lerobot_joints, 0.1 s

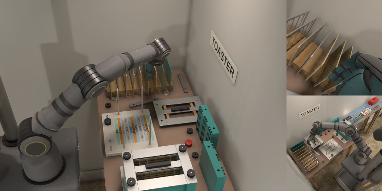R joints -5 43 36 63 6 63 -52, 494 314 157, -12 -5 -99, 14 99 -7, 29, tips 13 19 105, 17 60 105, 3 61 105. Torso joints 531. Base. Camera 275 -780 1009, 13 75 -65, 99 -17 0
{"j1.pos": -5.4, "j2.pos": 43.4, "j3.pos": 35.7, "j4.pos": 62.9, "j5.pos": 6.2, "j6.pos": 62.5, "j7.pos": -52.2, "grip.pos": 36, "thumb_x.pos": 12.8, "thumb_y.pos": 18.5, "thumb_z.pos": 104.6, "index_x.pos": 17.4, "index_y.pos": 60.1, "index_z.pos": 105.4, "middle_x.pos": 3.1, "middle_y.pos": 60.9, "middle_z.pos": 105.3, "t1.pos": 531.0, "forward.pos": 0.0, "left.pos": 0.0, "turn_left.pos": 0.0}

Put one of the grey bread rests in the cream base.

{"j1.pos": 0.0, "j2.pos": 46.3, "j3.pos": 41.2, "j4.pos": 69.9, "j5.pos": 6.5, "j6.pos": 59.1, "j7.pos": -72.9, "grip.pos": 36, "thumb_x.pos": 13.0, "thumb_y.pos": 18.3, "thumb_z.pos": 104.6, "index_x.pos": 17.3, "index_y.pos": 60.2, "index_z.pos": 105.4, "middle_x.pos": 3.1, "middle_y.pos": 60.9, "middle_z.pos": 105.2, "t1.pos": 530.9, "forward.pos": -0.1, "left.pos": 0.1, "turn_left.pos": 0.0}
